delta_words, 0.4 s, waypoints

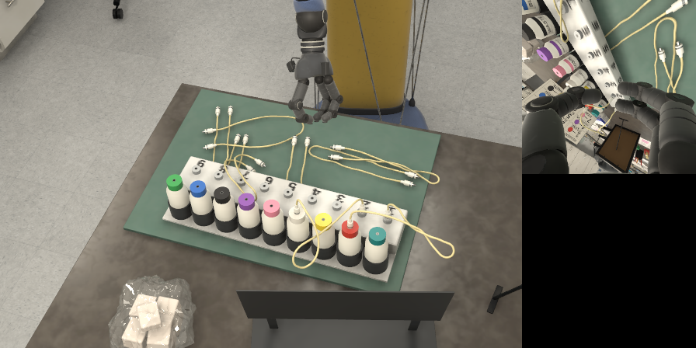R 29 1345 1285, -1 79 -61, 71 44 55, 22, tips 0 -23 158, 15 22 160, -15 21 160. Base. Camera 1548, -6 77 64, 100 8 0

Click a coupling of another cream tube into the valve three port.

R right 12 down 11 away 22 tipaway 10 ccw 33 tipleft 22 open 1t500501500i500501500m500500500 B500500501
